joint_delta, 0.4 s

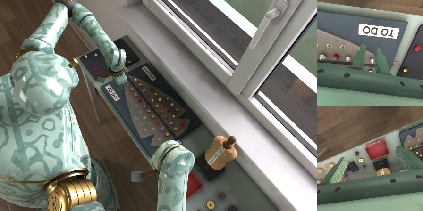R joints 147 71 -103 130 -106 130 -166, 342 -298 1094, 0 0 -100, 0 100 0, 110. L joints 108 57 -114 130 106 -88 103, 389 232 850, 1 0 -100, -6 100 0, 22. Torso joints 256. Base. Camera 202 -416 1847, 27 42 -87, 90 -44 7

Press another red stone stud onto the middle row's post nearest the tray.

R500499500500499500500500 L500720482543476469358500 B500500500
